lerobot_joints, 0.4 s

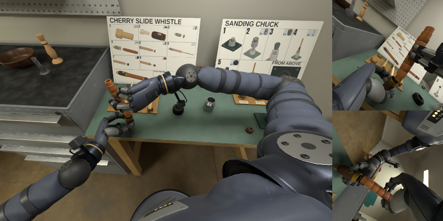R joints 57 60 -61 130 118 -24 -123, 443 -30 1033, 72 66 -20, -68 74 1, 20, tips 16 29 124, 24 65 125, 7 64 125, -10 43 56, -22 42 51. L joints 39 45 -75 130 -14 -37 145, 434 -33 910, 12 -95 -28, -99 -12 0, 24, tips 15 -27 124, 24 -66 125, 6 -67 125, -10 -43 56, -22 -42 51. Torso joints 630. Base. Camera 117 -34 1334, 55 -28 -79, -45 -89 0
{"right_j1.pos": 57.2, "right_j2.pos": 60.1, "right_j3.pos": -61.5, "right_j4.pos": 129.7, "right_j5.pos": 117.9, "right_j6.pos": -24.3, "right_j7.pos": -123.1, "right_grip.pos": 21, "right_thumb_x.pos": 15.8, "right_thumb_y.pos": 29.1, "right_thumb_z.pos": 123.9, "right_index_x.pos": 23.7, "right_index_y.pos": 64.7, "right_index_z.pos": 125.1, "right_middle_x.pos": 6.8, "right_middle_y.pos": 64.2, "right_middle_z.pos": 125.5, "right_ring_x.pos": -10.4, "right_ring_y.pos": 43.2, "right_ring_z.pos": 55.6, "right_little_x.pos": -22.1, "right_little_y.pos": 42.3, "right_little_z.pos": 50.6, "left_j1.pos": 38.8, "left_j2.pos": 45.0, "left_j3.pos": -74.6, "left_j4.pos": 129.8, "left_j5.pos": -13.6, "left_j6.pos": -37.3, "left_j7.pos": 145.3, "left_grip.pos": 25, "left_thumb_x.pos": 15.2, "left_thumb_y.pos": -27.2, "left_thumb_z.pos": 124.5, "left_index_x.pos": 23.7, "left_index_y.pos": -66.3, "left_index_z.pos": 124.7, "left_middle_x.pos": 6.3, "left_middle_y.pos": -66.7, "left_middle_z.pos": 124.6, "left_ring_x.pos": -10.0, "left_ring_y.pos": -43.2, "left_ring_z.pos": 56.1, "left_little_x.pos": -21.8, "left_little_y.pos": -42.0, "left_little_z.pos": 50.5, "t1.pos": 629.7, "forward.pos": 0.0, "left.pos": 0.0, "turn_left.pos": 0.0}

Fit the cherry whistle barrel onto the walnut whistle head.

{"right_j1.pos": 56.1, "right_j2.pos": 60.2, "right_j3.pos": -61.6, "right_j4.pos": 129.9, "right_j5.pos": 117.6, "right_j6.pos": -23.6, "right_j7.pos": -125.2, "right_grip.pos": 6, "right_thumb_x.pos": 16.2, "right_thumb_y.pos": 36.5, "right_thumb_z.pos": 122.5, "right_index_x.pos": 23.2, "right_index_y.pos": 61.1, "right_index_z.pos": 124.2, "right_middle_x.pos": 6.6, "right_middle_y.pos": 60.2, "right_middle_z.pos": 124.2, "right_ring_x.pos": -10.7, "right_ring_y.pos": 43.5, "right_ring_z.pos": 55.5, "right_little_x.pos": -21.7, "right_little_y.pos": 42.2, "right_little_z.pos": 50.5, "left_j1.pos": 38.6, "left_j2.pos": 45.0, "left_j3.pos": -74.6, "left_j4.pos": 129.7, "left_j5.pos": -13.8, "left_j6.pos": -37.2, "left_j7.pos": 145.3, "left_grip.pos": 10, "left_thumb_x.pos": 16.4, "left_thumb_y.pos": -35.5, "left_thumb_z.pos": 122.9, "left_index_x.pos": 23.3, "left_index_y.pos": -62.5, "left_index_z.pos": 123.8, "left_middle_x.pos": 5.9, "left_middle_y.pos": -62.4, "left_middle_z.pos": 122.9, "left_ring_x.pos": -10.2, "left_ring_y.pos": -42.7, "left_ring_z.pos": 55.8, "left_little_x.pos": -21.3, "left_little_y.pos": -41.7, "left_little_z.pos": 51.1, "t1.pos": 630.9, "forward.pos": 0.0, "left.pos": 0.0, "turn_left.pos": 0.0}
